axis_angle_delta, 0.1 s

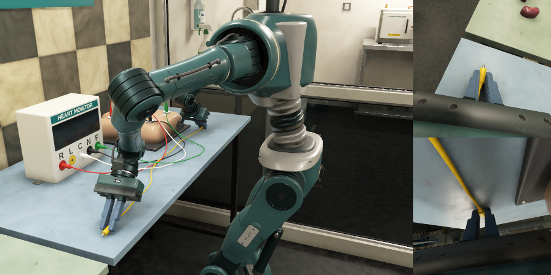R 375 -325 16, -9 -69 -72, 99 -12 -1, 11. L 292 478 16, -8 71 -70, 99 12 0, 12. Base. Camera -223 1132 538, 35 -87 -35, -93 -37 1

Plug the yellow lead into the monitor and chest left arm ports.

right position: 0.0 0.0 0.6; rotation: 0.28 0.92 -0.27 0.4; gripper: 0.0
left position: 0.0 -0.2 0.6; rotation: -0.52 0.70 -0.48 0.5; gripper: 0.0
base: 0.0 0.0 0.0
